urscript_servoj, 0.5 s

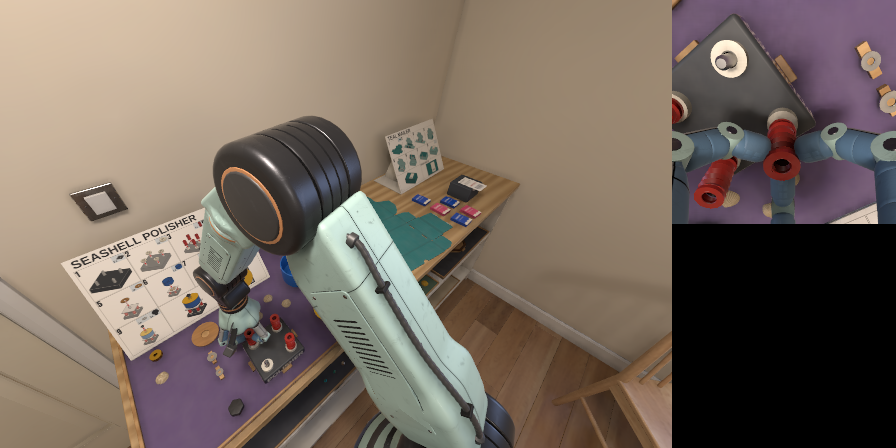R joints -15 27 115 -3 33 -8, 421 116 930, -1 0 -100, 91 42 -1, 19, tips 0 -19 132, 15 8 132, -15 8 132. Torso joints 308. Base. Camera 34 154 1571, 58 -50 -64, -65 -76 0
servoj([-0.2642, 0.4747, 2.0059, -0.0478, 0.5771, -0.1323])
rq_move(221)
set_thumb([0.000, -0.019, 0.132])
set_index([0.015, 0.008, 0.132])
set_middle([-0.015, 0.008, 0.132])
set_torso([0.308])
set_base([0.000, 0.000, 0.0000])

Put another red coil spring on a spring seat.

servoj([-0.2635, 0.4977, 2.0083, -0.0498, 0.5499, -0.1307])
rq_move(247)
set_thumb([0.000, -0.015, 0.130])
set_index([0.009, 0.004, 0.128])
set_middle([-0.008, 0.003, 0.128])
